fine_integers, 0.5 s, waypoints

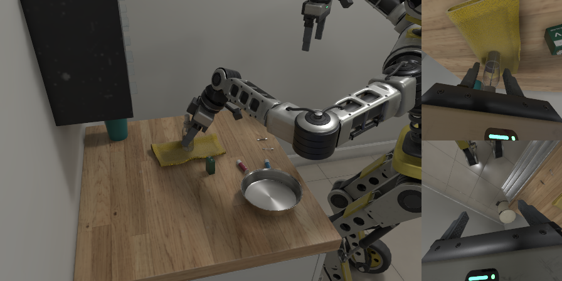R 341 16 1117, 0 0 -100, 0 100 0, 110. L 535 429 927, 46 20 -87, -40 92 0, 52. Camera 34 1122 1518, 42 -69 -58, -85 -53 1
34085,1591,111677,-17,31408,20,11000,53452,42873,92651,-5304,25699,1418,5222

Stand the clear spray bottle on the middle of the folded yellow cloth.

34083,1583,111682,-13,31408,20,11000,51591,42121,96462,-5304,25714,1408,7122
